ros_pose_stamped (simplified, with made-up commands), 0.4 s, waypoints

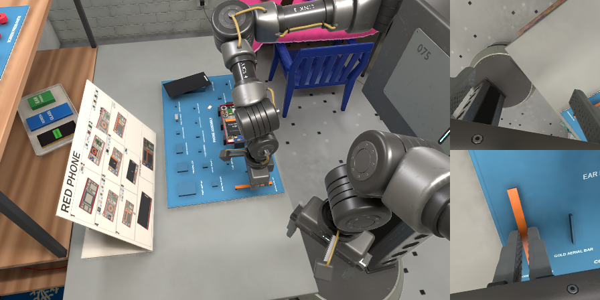R 427 -98 28, 0 0 -100, -8 -100 0, 9. L 402 189 245, 0 0 -100, 59 -81 0, 110. Base. Camera 623 349 836, -14 -58 -80, -97 23 0
right_pose: {position: {x: 0.4274, y: -0.0984, z: 0.0279}, orientation: {x: 0.999, y: -0.042, z: 0.000, w: 0.001}}
right_gripper: {position: 0.0090}
left_pose: {position: {x: 0.4015, y: 0.1895, z: 0.2447}, orientation: {x: -0.951, y: -0.308, z: -0.001, w: 0.001}}
left_gripper: {position: 0.1100}
base: {forward: 0.0000, left: 0.0000, turn_left: 0.000}

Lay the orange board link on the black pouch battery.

right_pose: {position: {x: 0.4273, y: -0.0993, z: 0.0388}, orientation: {x: 0.999, y: -0.038, z: -0.001, w: 0.001}}
right_gripper: {position: 0.0075}
left_pose: {position: {x: 0.4016, y: 0.1894, z: 0.2447}, orientation: {x: -0.951, y: -0.308, z: -0.001, w: 0.001}}
